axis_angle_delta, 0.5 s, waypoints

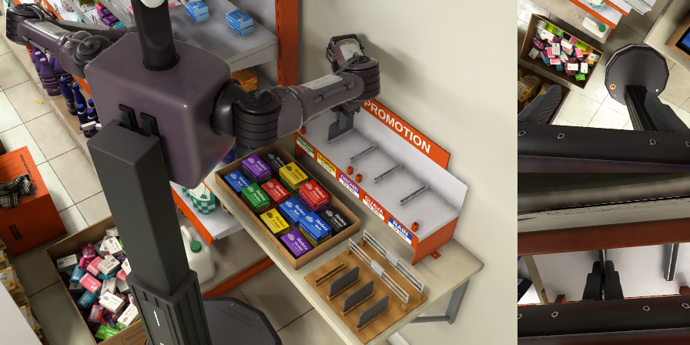R 580 -197 1006, 0 0 -100, -41 -91 0, 3. L 259 292 1058, 0 0 -100, 0 -100 0, 110. Base. Camera -718 -750 2240, 58 39 -72, 52 -86 -5

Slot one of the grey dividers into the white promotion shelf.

right position: 0.0 -0.1 -0.6; rotation: -0.37 0.93 0.03 0.3; gripper: 2.6
left position: 0.1 0.0 0.0; rotation: 0.99 -0.01 0.11 0.1
base: 0.0 0.0 0.0
